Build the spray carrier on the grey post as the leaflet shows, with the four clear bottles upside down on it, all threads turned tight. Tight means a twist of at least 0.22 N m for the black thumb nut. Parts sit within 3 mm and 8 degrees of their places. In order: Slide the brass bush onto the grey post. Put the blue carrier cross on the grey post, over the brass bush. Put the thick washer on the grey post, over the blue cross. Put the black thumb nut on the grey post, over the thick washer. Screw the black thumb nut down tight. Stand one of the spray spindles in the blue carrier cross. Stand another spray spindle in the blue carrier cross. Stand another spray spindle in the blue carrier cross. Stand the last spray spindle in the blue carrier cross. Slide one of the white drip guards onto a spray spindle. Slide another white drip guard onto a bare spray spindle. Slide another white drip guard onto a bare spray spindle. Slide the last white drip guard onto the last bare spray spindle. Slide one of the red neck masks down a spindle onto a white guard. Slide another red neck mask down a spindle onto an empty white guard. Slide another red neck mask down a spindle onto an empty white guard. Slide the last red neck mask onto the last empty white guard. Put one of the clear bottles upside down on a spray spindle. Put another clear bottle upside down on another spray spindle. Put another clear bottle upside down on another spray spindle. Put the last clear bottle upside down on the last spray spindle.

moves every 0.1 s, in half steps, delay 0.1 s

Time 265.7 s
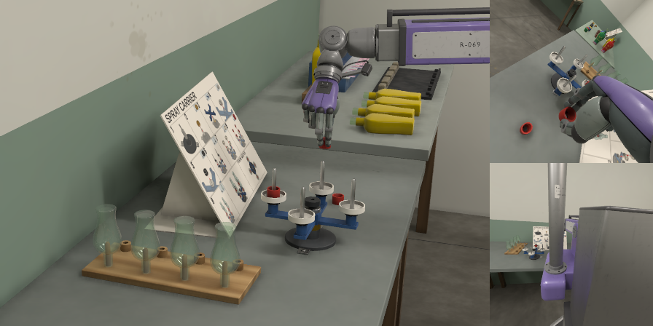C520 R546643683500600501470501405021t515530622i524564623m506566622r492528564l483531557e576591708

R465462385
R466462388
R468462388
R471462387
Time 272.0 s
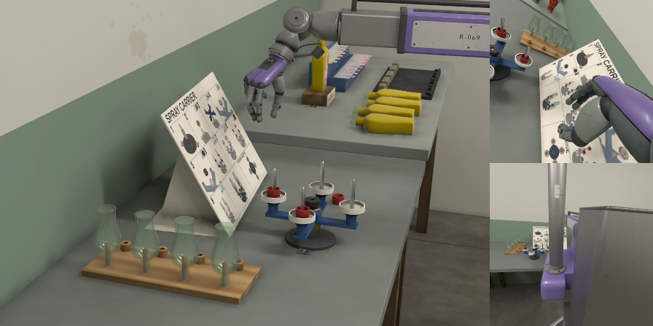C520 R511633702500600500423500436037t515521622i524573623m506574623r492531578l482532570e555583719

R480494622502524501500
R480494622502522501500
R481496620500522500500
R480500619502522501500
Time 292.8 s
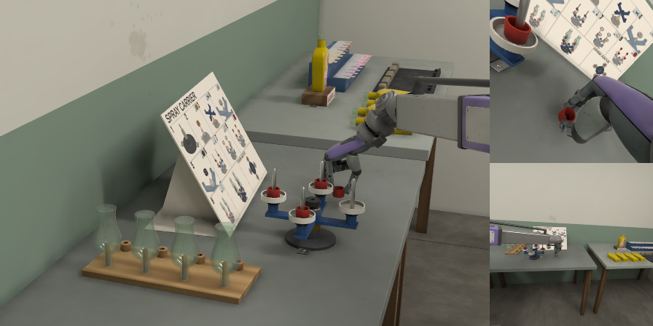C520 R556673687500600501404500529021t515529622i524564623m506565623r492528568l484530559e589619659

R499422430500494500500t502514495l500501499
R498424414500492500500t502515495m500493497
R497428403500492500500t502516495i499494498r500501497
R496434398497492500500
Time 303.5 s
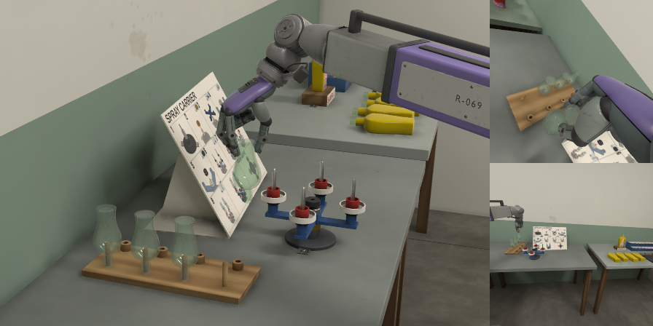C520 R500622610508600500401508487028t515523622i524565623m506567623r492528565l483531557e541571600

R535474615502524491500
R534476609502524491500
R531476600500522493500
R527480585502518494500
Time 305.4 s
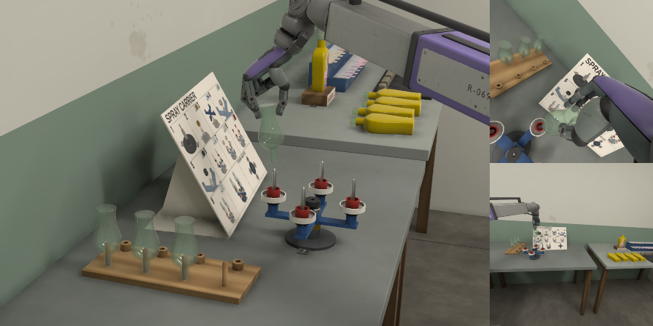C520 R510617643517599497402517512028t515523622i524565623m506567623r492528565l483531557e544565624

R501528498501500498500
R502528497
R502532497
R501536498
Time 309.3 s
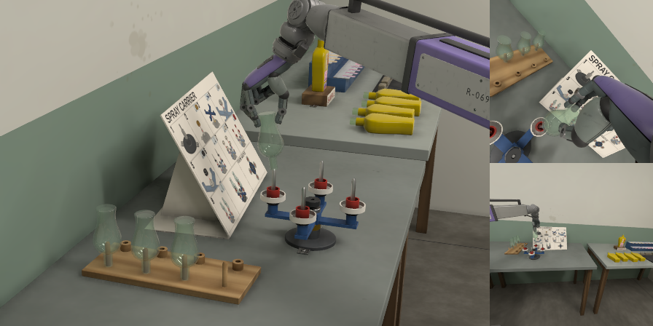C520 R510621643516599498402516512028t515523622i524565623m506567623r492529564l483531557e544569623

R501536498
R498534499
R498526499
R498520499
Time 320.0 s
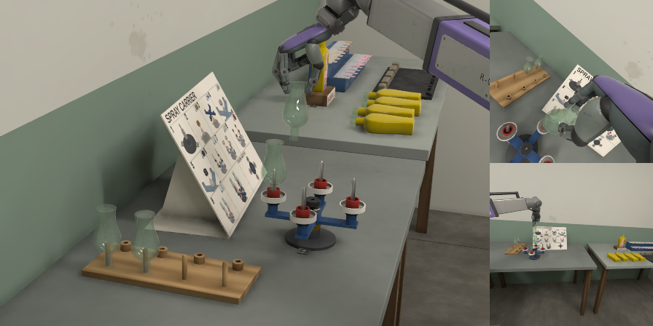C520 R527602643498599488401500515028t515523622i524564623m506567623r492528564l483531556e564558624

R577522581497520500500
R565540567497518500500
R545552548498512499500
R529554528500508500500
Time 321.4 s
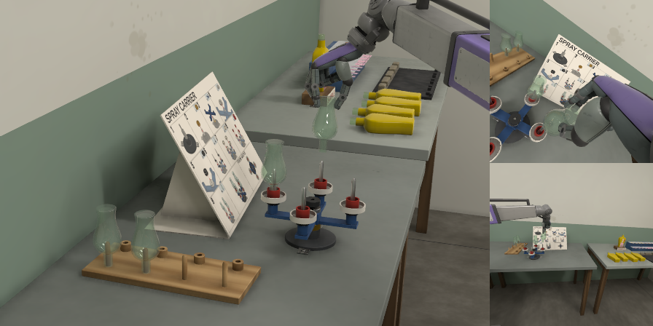C520 R543615660496599487405500530028t515523622i524564623m506567623r492528564l483531556e580568639

hold
R499514494500500497500
R496530492
R496534492
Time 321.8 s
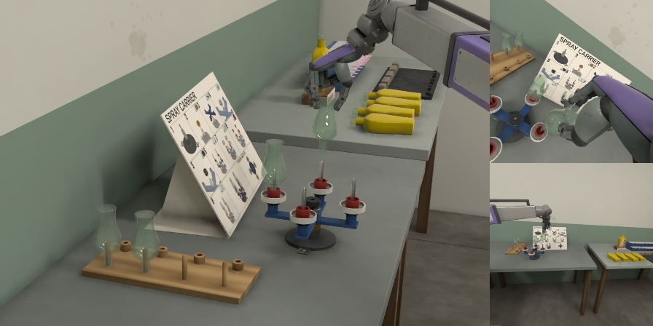C520 R542617660497599486405501530028t515523622i524564623m506567623r492528564l483531556e580569638

R498526496
R501526498
R501532498
R501536498
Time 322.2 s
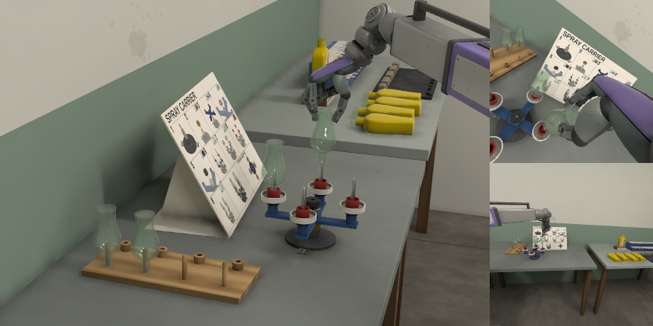C520 R542624659497599486405501530028t515523622i524564623m506567623r492528564l483531556e579576637

R502534501
R502526501
R502520501
R500512500
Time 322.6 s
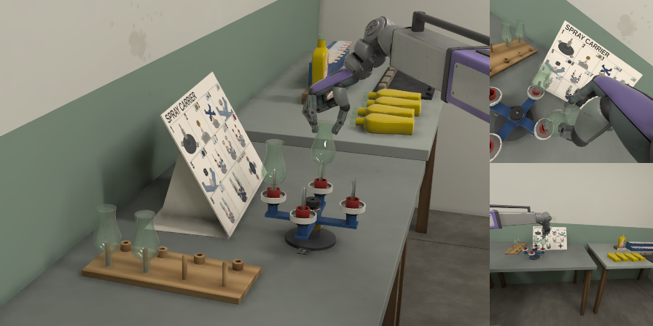C520 R542629660497599486405501530028t515523622i524564623m506567623r492528564l483531556e579580638

R500508500501500498500
R500502497504500498500
R499502494507500498500
R499500492508500499500
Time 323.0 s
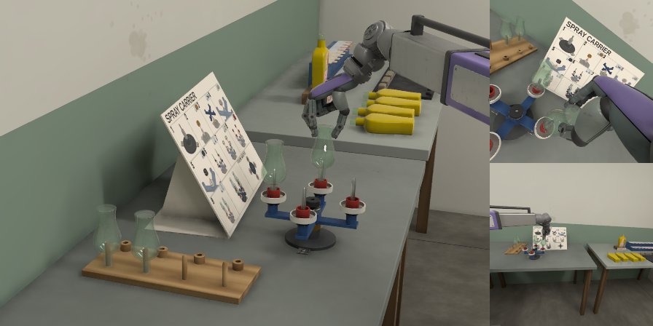C520 R542631660498599488405502530028t515523622i524564623m506567623r492528564l483531556e579582638

R498500489510500497500
R496500485510500497500
R496502485510500497500
R497502490507500498500
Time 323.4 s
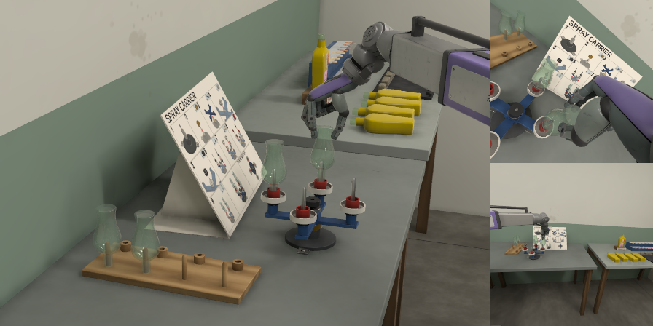C520 R542631658499600494405501530028t515523622i524564623m506567623r492528564l483531556e578582633

hold
hold
hold
R500492497
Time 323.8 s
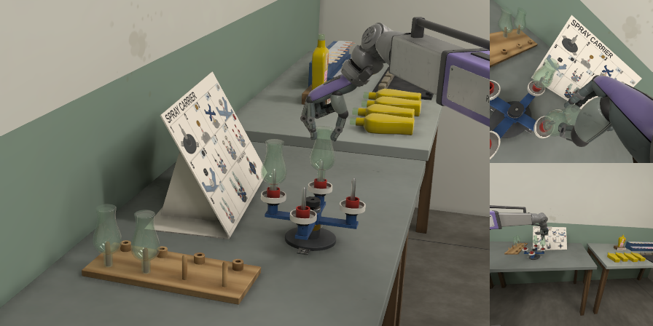C520 R541632657500600496405501530028t515523622i524564623m506567623r492528564l483531556e578582631

R499480494
R499466494
R501456496
R501448498
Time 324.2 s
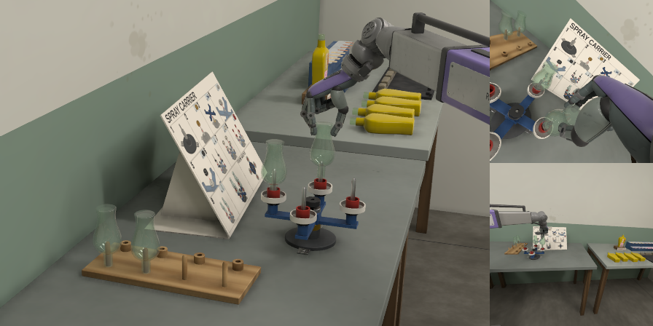C520 R541628657500600496405501530028t515523622i524564623m506567623r492528564l483531556e577580630

R502444501497500500500
R505448511489500505500
R506454519481500506500
R507468518484500505500
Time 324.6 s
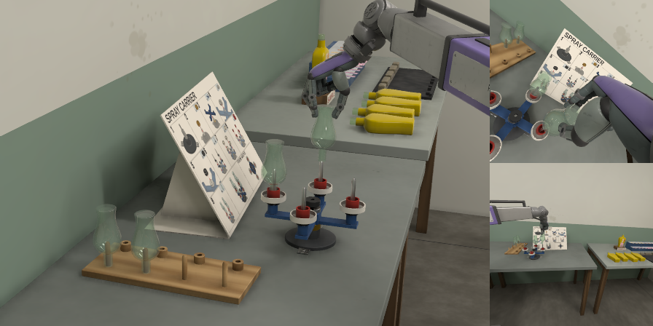C520 R542618658499600492405501530028t515523622i524564623m506567623r492528564l483531556e578571632

R502478507
R501488498
hold
Rt501518495i499492498r500501498
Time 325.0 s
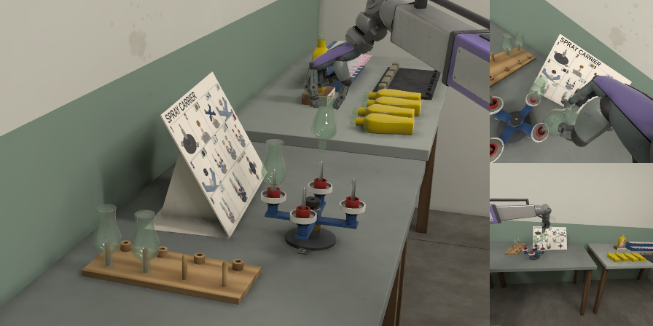C520 R542615659497599486405501530028t515523622i524564623m506567623r492528564l483531556e579568638

hold
hold
hold
hold
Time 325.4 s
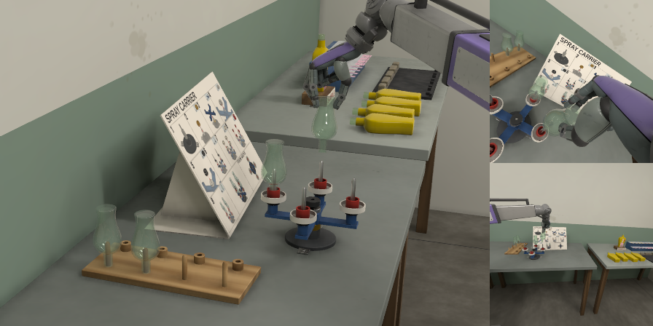C520 R542615659497599486405501530028t515523622i524564623m506567623r492529564l483531556e579568638

R502514501503500500500
R500530503
R502534501
R500528500
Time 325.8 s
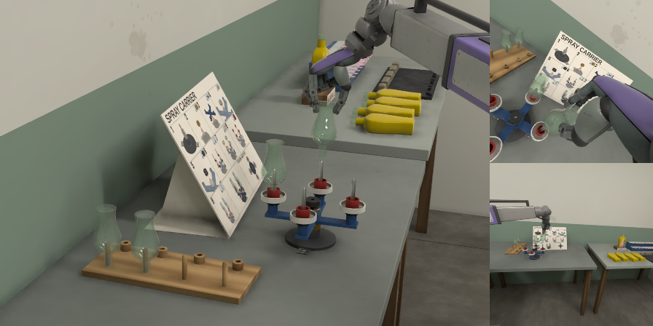C520 R542619660497599487405501530028t515523622i524564623m506567623r492529564l483531556e579572638

R501528498
R500532497
R501536498
R502534501
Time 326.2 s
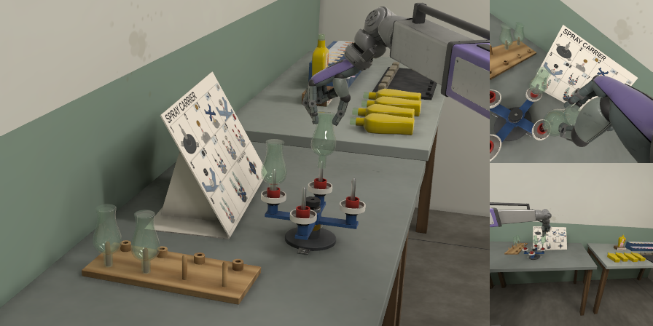C520 R542625660497599488405501530028t515523622i524564623m506567623r492529564l483531556e579576637

R502528501
R502518501
R500512500
R500506500501500498500
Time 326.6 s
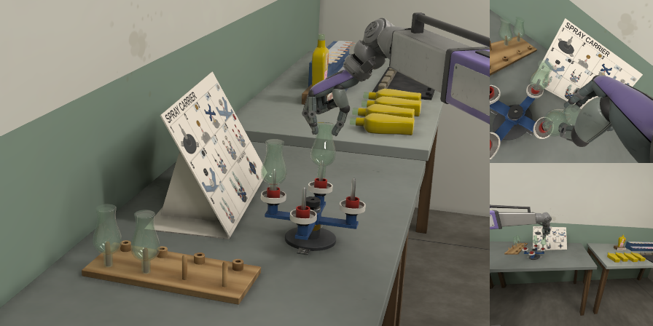C520 R542630660497599487405501530028t515523622i524564623m506567623r492529564l483531556e579581638

R500504497504500498500
R499500494507500498500
R500500490508500499500
R497500488510500497500
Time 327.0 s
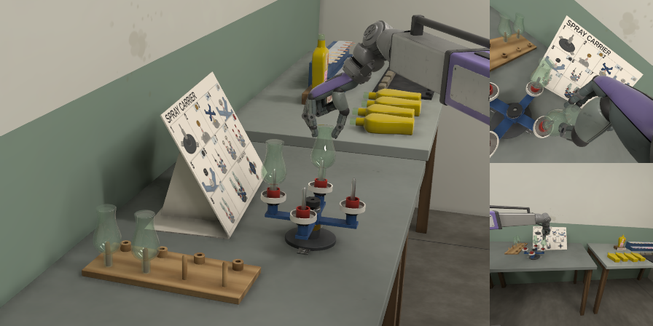C520 R542631660499600490405502530028t515523622i524564623m506567623r492529564l483531556e579582637

R495502486510500497500
R495502486510500497500t503518495
hold
hold
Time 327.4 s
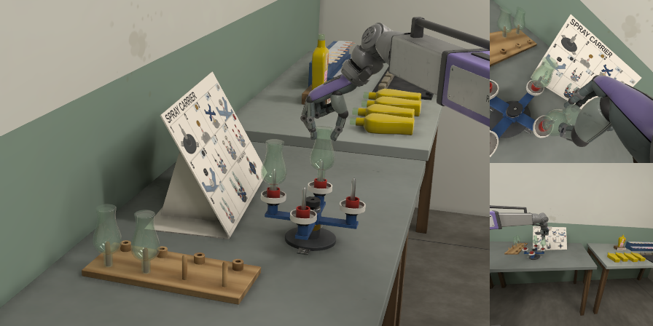C520 R542632658500600496405501530028t515523622i524564623m506567623r492529564l483531556e578582632

hold
hold
hold
R499506487508500496500
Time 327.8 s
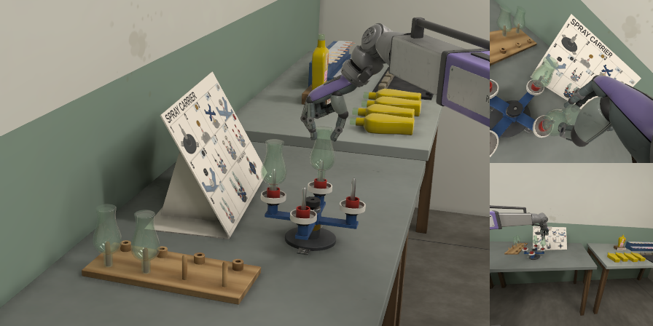C520 R542632658500600497405501530028t516523622i524564623m506567623r492529564l483531556e578582631

R498514479514500495500t501514497i499494499m500493498r500500499
R499514482512500497500t500505499i500498499m500498499
R500508490t500499500i500501500m500501500r499500500
R500504497r499500500
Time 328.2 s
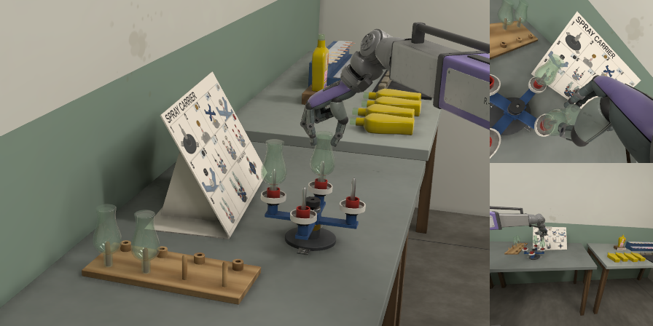C520 R541634656502600503405501530029t515523622i524565623m506568623r492529564l483531556e577584626

Rt500499500m500501500r500500499
Rt500499500i500501500r500500499
Rt500497500i500503500m500503500
Rt500494500i500509500m500508500r500500503l500499504
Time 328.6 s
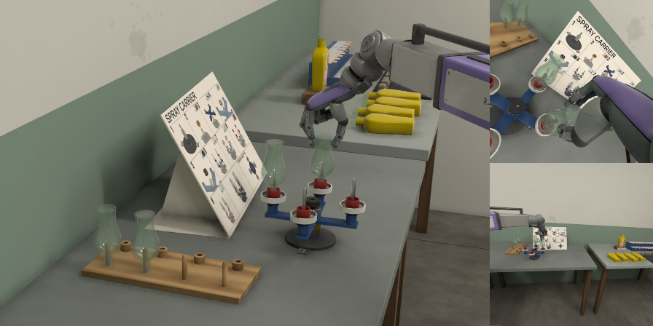C520 R541635656502600503405501530033t515520622i524567623m506570623r492529564l483531556e577584625

Rt500492500i500513500m500510500r500499505l500500505
R501498498t500494500m500508500r500502509l500500509
R501490498t500498500l500501506
R501480498t500501500r500501505l500500506
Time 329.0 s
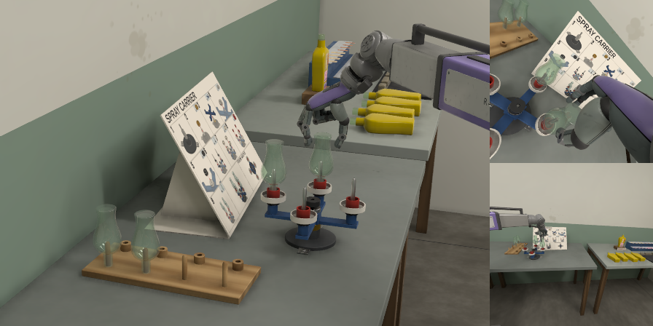C520 R541635656502600503405501530050t515514622i524579623m506579623r492529571l483531563e577584625

R500462500i499501500r499501503l500500505
R497446498r499501503
R481438486500496500500
R461440469500490500500r500501502l500501502
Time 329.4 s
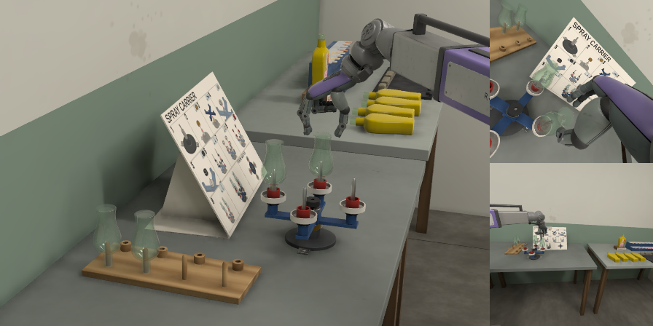C520 R540626655502600504404501530050t515515622i523580623m506580623r491531577l482531568e576577625

R435460450500486500500
R418484440500482500500
R408508433497480500500l500501502
R406518431497478500500
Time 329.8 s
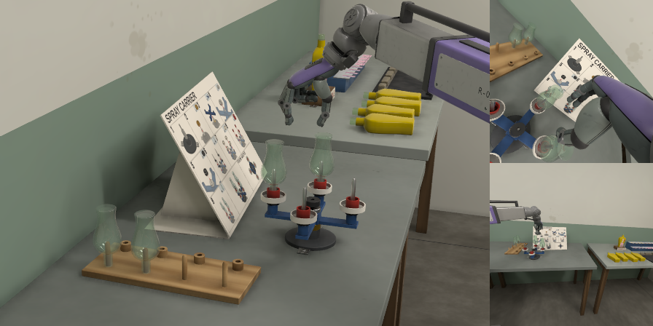C520 R526622644502600504402502519050t515515622i523580623m506580623r491531578l482532569e564573619

R409522431499478502500
R409522431499478502500
R406522431499480502500
R406524431499480502500
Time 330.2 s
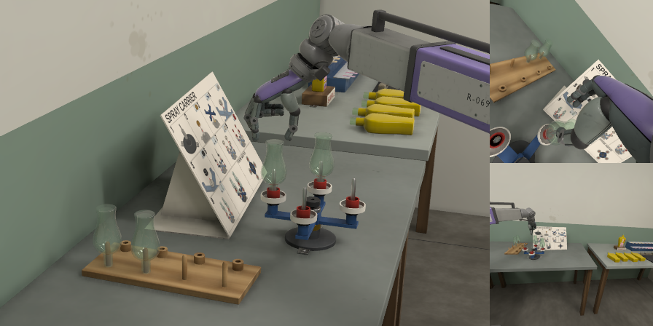C520 R511625632502600503400502506050t515515622i523580623m506580623r491532578l482532570e554576613

R408524433499480502500
R410524434498478503500
R408522433496478502500
R409524431497480500500
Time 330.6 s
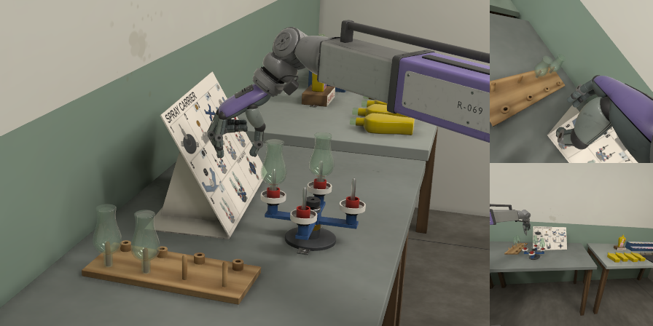C520 R493630619501600502400501492050t515515622i523580623m506580623r491532578l482532570e538580606

R409524431499480502500
R408524433499480502500
R408522433499480502500
R408522433497480500500
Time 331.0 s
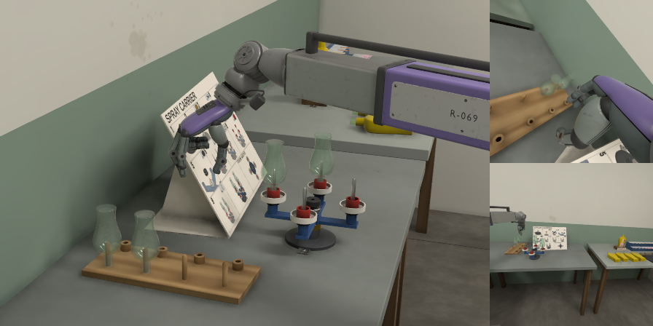C520 R475635606501600501402501479050t515515622i523580623m506580623r491532578l482532570e522584599

R414522435499480502500
R419520441499480502500
R431516449499484502500
R444512459499488502500
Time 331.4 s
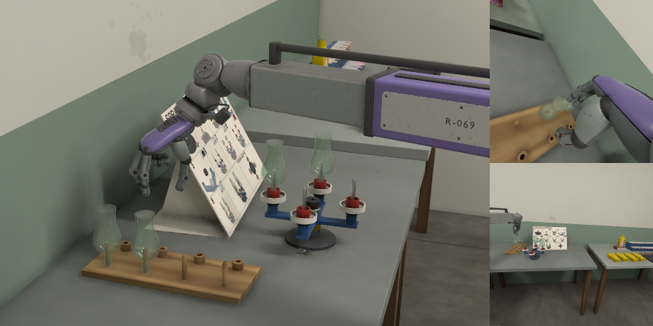C520 R457640592501600501406501465050t515515622i523580623m506580623r491532578l482532570e502589591

R467508474499492502500
R487502488
hold
hold
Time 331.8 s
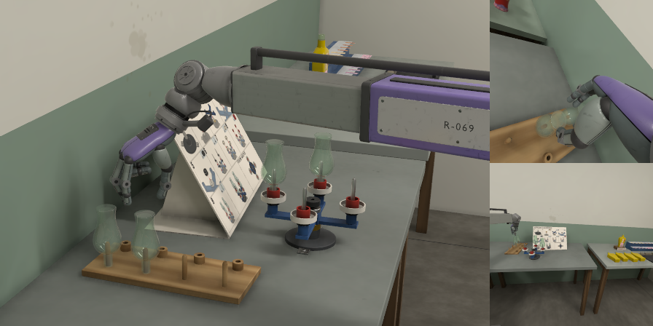C520 R452641589500600500408500462050t515515622i523580623m506580623r491532578l482532570e497590589

hold
R503498500
hold
R504498501
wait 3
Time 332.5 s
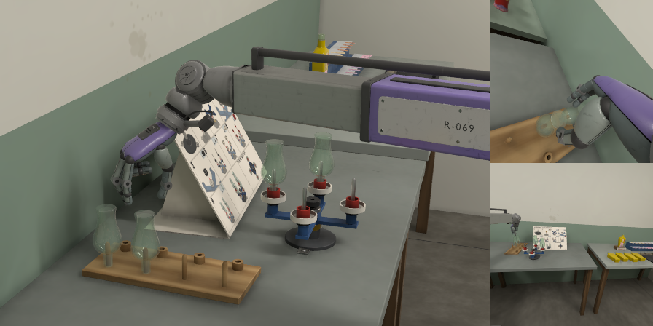C520 R453641589500600500408500462050t515515622i523580623m506580623r491532578l482532570e498590589

R501524498
R501548496
R501558496
R502550497t500501500i500499500m500497500
R503534500t500505500i500495500m500494500
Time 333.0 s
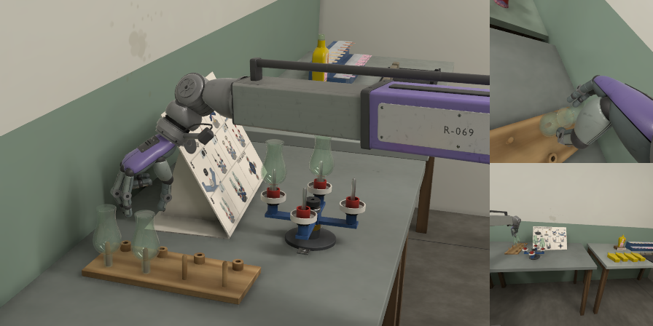C520 R453649588500600500408500462050t515515622i523580623m506580623r491532578l482532570e498596589

R503520500
Ri500495500m500494500
Ri500495500m500494500
Ri500495500m500494500
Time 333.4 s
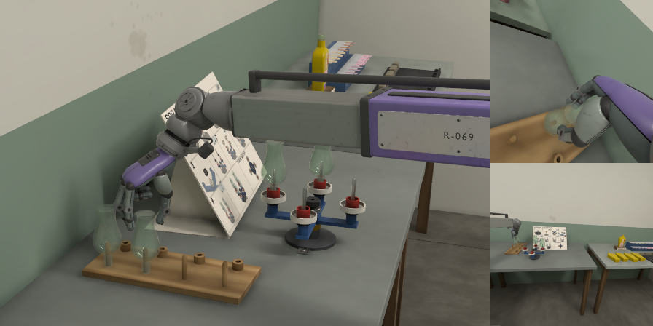C520 R453654588500600500408500462040t515519622i523575623m506573623r491532578l482532570e498601588

Rt500502500i500495500m500494500
Rt500504500i500495500m500494500
Rt500505500i500495500m500493500
Rt499500500i500494500m500499499
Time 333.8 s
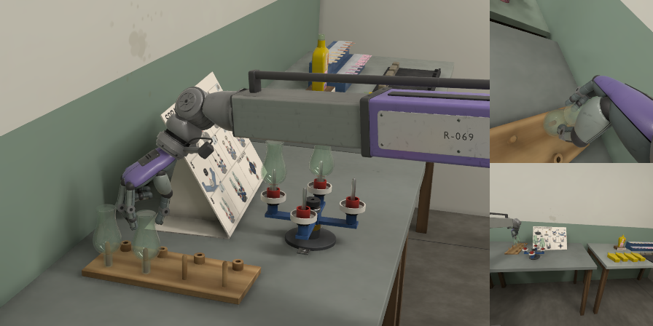C520 R453654588500600500408500462033t515520622i523570623m506567624r491532578l482532570e498601588

Ri500494500
Ri500494499
Rt501510498i500498499m500493498r500499499
Rt502517496i500497499m500491498r500499496l501499497
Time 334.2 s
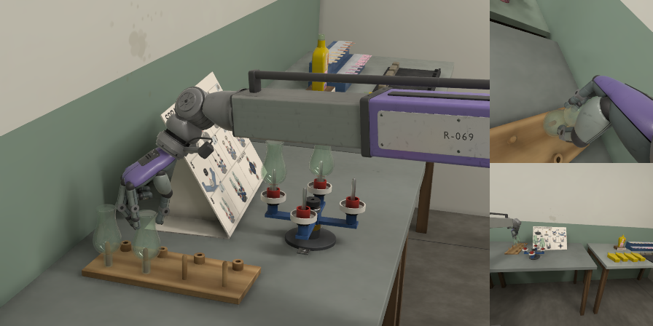C520 R453654588500600500408500462032t515519623i524564623m506567623r491532578l482532570e498601588

Rl502499496
Ri499495499m499491497r500499496
R503494500m499490497r500499496l502500496
R503484500r500499496l501499496
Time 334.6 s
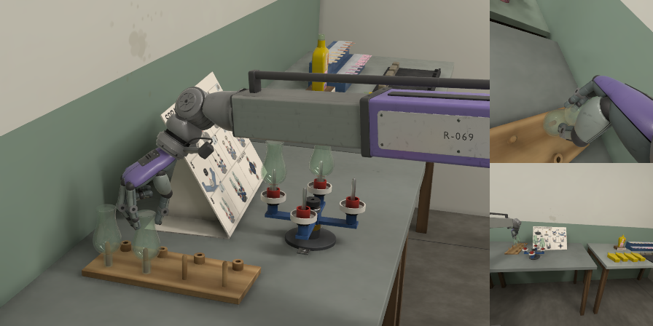C520 R453654588500600500408500462028t515522622i524565623m507566624r492531575l483531567e498601588

R503468500r500499496
R502450501r500499496l501499496
R504432501r500499496
R509416502t501515496i499494499m500489496r500499496l501500497
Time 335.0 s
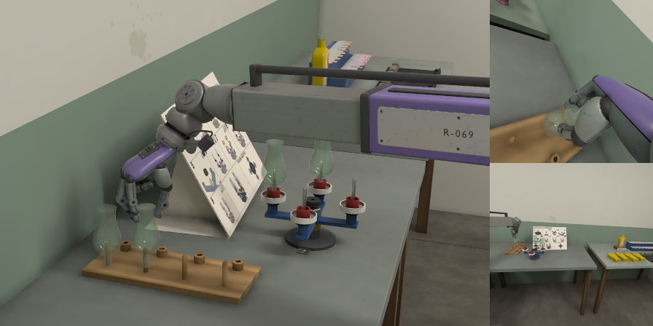C520 R453649588500600500408500462028t516522622i524564623m506566624r492529571l483530562e498597588

R531416508501504498500t501517496i499493499r500499496
R563428516503508500500t501519495i499493498m499488495r500499496l500501498
R591444525507512500500r500500496
R606460528507514500500l500501499
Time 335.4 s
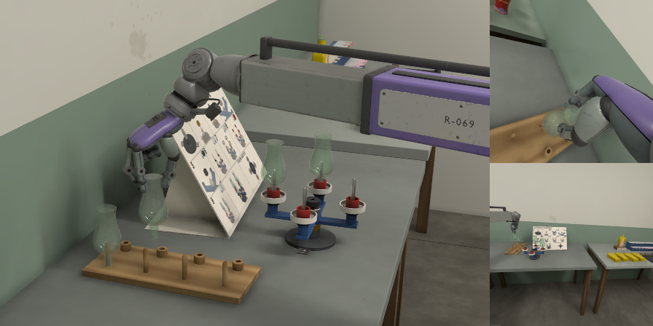C520 R458634590500600501407501464028t516522622i524564623m507566624r492528568l484530559e503584589

R610466529507514500500r500500497l500501499
R610470529507514500500
R609470528508514499500
R610470529508516499500r500501498
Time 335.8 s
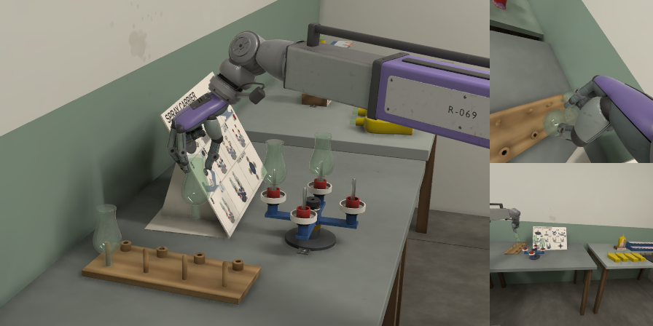C520 R481627597500600507403501474027t516522622i523563622m506565623r492528565l483531556e528577588

R610470529507514498500
R609470530507514498500
R609470530508514496500
R608472529508514496500
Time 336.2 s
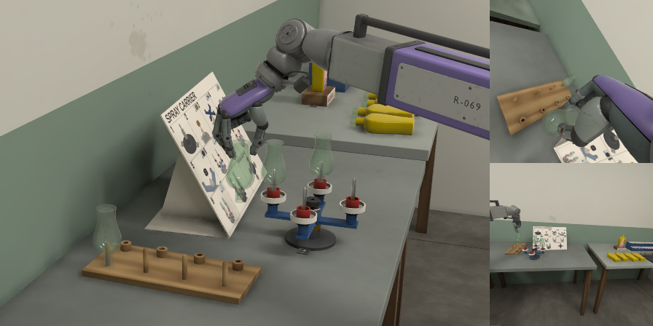C520 R501621603501599511401503484027t516522622i523563622m506565623r492529564l483531556e547572587

R602472527508514496500
R593474526507512498500
R579478521507510498500
R564482517504508498500
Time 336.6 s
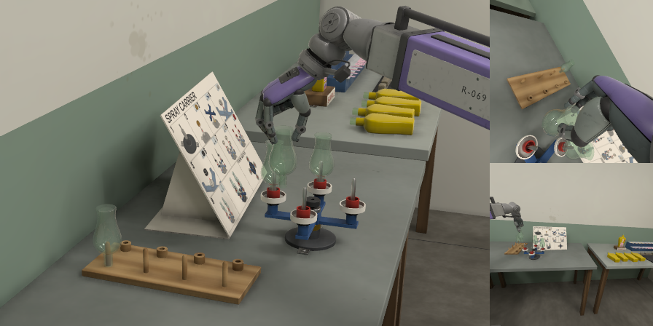C520 R518617608503599516400505492027t516522622i523563622m506565623r492529564l483531556e559569587

R542490511504506498500
R520496507
R506498502
hold
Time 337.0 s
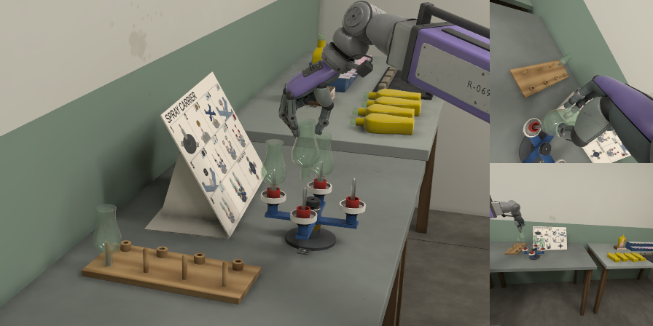C520 R528615611505598518400505496027t516522622i523563622m506565623r492529564l483531556e567568586

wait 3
Rt500519495i499494499m500487495
R498500499
hold
hold
